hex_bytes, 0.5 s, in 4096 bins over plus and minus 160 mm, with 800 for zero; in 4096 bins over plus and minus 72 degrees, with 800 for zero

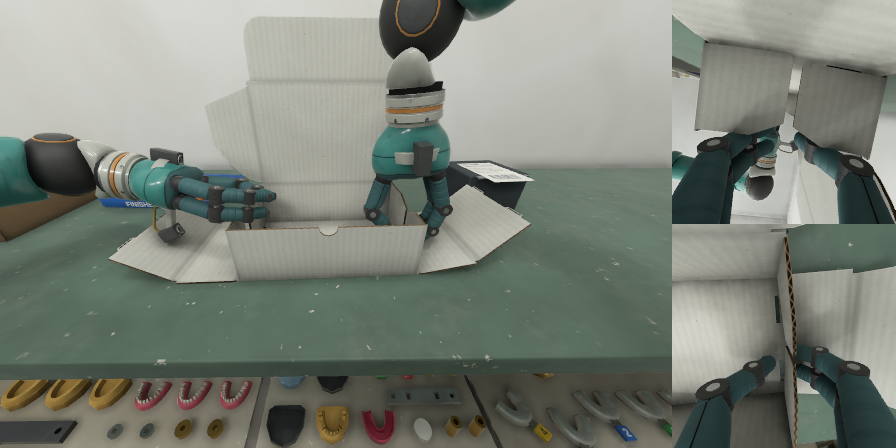R 99 172 277, 10 99 4, 99 -10 5, 18, tips 0 -18 145, 12 17 146, -12 17 146. L -104 125 285, 98 21 4, -7 12 99, 21, tips 0 20 146, 12 -19 147, -12 -18 147. Base. Head 0 30. Camera 1063, 0 50 87, 100 0 0

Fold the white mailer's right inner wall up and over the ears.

82484C534800800800D8B800800800800800800800800800800800800800800800D308007ED7F9800800800800800800800800800800800
